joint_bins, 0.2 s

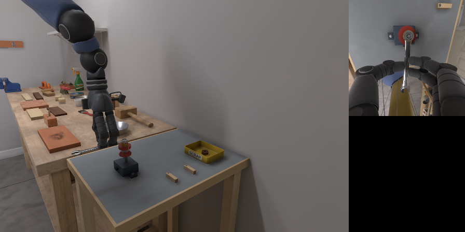R joints 138 -16 127 134 36 23 -75, 486 -495 111, -9 -10 -99, -63 -77 14, 5, tips 0 -15 159, 15 13 161, -15 13 161. Torso joints 613. Base. Camera -61 -886 405, 92 27 -29, 29 -96 1

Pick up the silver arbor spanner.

128 128 130 126 129 131 147 0 128 128 128 128 128 128 128 128 128 128 128 128 128
